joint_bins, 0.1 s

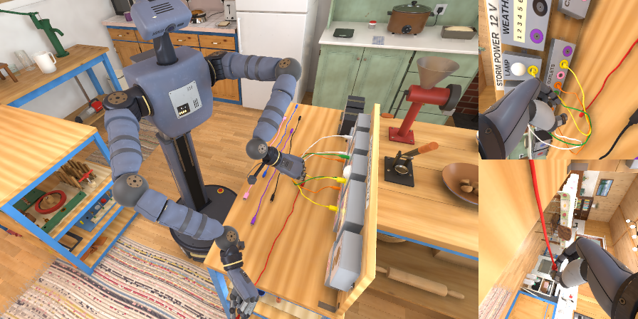R joints 78 27 -117 63 16 -56 48, 736 -332 888, 28 -77 -57, 95 32 3, 2, tips 15 34 124, 17 57 126, 7 45 63, -10 42 56, -22 42 51. L joints 100 13 -120 92 59 -94 84, 571 139 983, -9 57 -82, -98 -20 -3, 13, tips 15 -27 124, 15 -66 126, 6 -44 74, -10 -40 66, -21 -39 60. Torso joints 746. Base. Camera 904 -406 1691, -55 45 -70, 69 72 -7

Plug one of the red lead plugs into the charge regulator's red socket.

127 131 129 125 127 133 127 0 128 128 128 128 128 128 128 128 128 128 128 128 128 128 128 123 124 128 120 127 129 129 32 128 128 128 128 128 128 128 128 128 128 128 128 128 128 128 128 128 128 128
